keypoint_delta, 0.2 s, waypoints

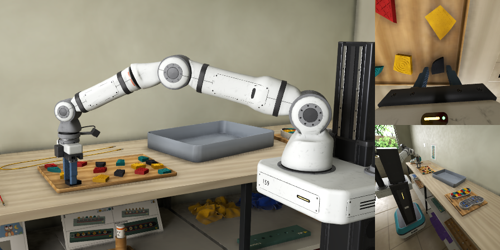R -375 464 1486, -1 100 0, 56 1 -83, 44. Base. Camera 492, 0 19 98, 100 -1 0

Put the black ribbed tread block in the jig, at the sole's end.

R500500500508499486492499514 B500500500
